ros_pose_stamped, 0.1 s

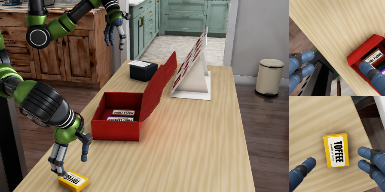R 340 -377 75, 0 0 -100, -52 -85 0, 65, tips 0 -42 145, 12 41 147, -12 41 147. L 383 240 263, 0 1 -100, 64 -77 -1, 70, tips 0 44 145, 12 -43 147, -12 -43 147. Base. Camera 573 -1066 600, -4 91 -41, 100 5 0
right_pose: {position: {x: 0.3399, y: -0.3767, z: 0.0745}, orientation: {x: 0.963, y: -0.270, z: 0.000, w: 0.000}}
right_gripper: {position: 0.0652}
right_thumb: {thumb_x: 0.0000, thumb_y: -0.0416, thumb_z: 0.1452}
right_index: {index_x: 0.0115, index_y: 0.0407, index_z: 0.1466}
right_middle: {middle_x: -0.0115, middle_y: 0.0407, middle_z: 0.1467}
left_pose: {position: {x: 0.3830, y: 0.2395, z: 0.2630}, orientation: {x: -0.940, y: -0.341, z: 0.000, w: 0.003}}
left_gripper: {position: 0.0703}
left_thumb: {thumb_x: 0.0000, thumb_y: 0.0441, thumb_z: 0.1452}
left_index: {index_x: 0.0115, index_y: -0.0433, index_z: 0.1465}
left_middle: {middle_x: -0.0115, middle_y: -0.0434, middle_z: 0.1465}
base: {forward: 0.0000, left: 0.0000, turn_left: 0.000}

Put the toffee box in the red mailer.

right_pose: {position: {x: 0.3377, y: -0.3748, z: 0.0630}, orientation: {x: 0.963, y: -0.270, z: 0.000, w: 0.000}}
right_gripper: {position: 0.0653}
right_thumb: {thumb_x: 0.0000, thumb_y: -0.0413, thumb_z: 0.1452}
right_index: {index_x: 0.0115, index_y: 0.0410, index_z: 0.1466}
right_middle: {middle_x: -0.0115, middle_y: 0.0410, middle_z: 0.1468}
left_pose: {position: {x: 0.3836, y: 0.2395, z: 0.2628}, orientation: {x: -0.940, y: -0.341, z: 0.000, w: 0.003}}
left_gripper: {position: 0.0713}
left_thumb: {thumb_x: 0.0000, thumb_y: 0.0449, thumb_z: 0.1452}
left_index: {index_x: 0.0115, index_y: -0.0437, index_z: 0.1466}
left_middle: {middle_x: -0.0115, middle_y: -0.0437, middle_z: 0.1465}
base: {forward: -0.0001, left: 0.0001, turn_left: 0.000}
